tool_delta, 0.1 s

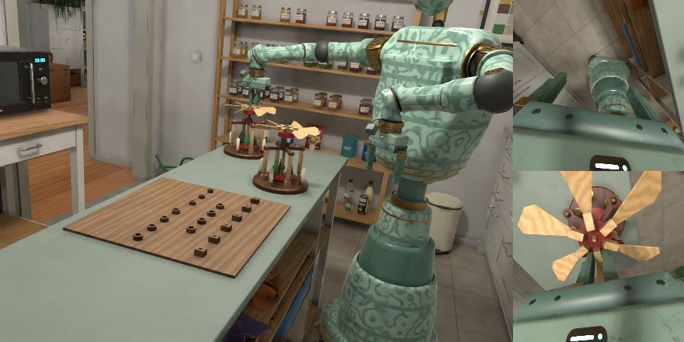R 17 292 1852, 0 100 0, -88 0 47, 15. L 398 344 1176, 1 100 0, -40 0 92, 110. Base. Camera 504, 3 30 95, 100 -10 0

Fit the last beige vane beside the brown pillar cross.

R501500490500500500500 L500500500 B500500500
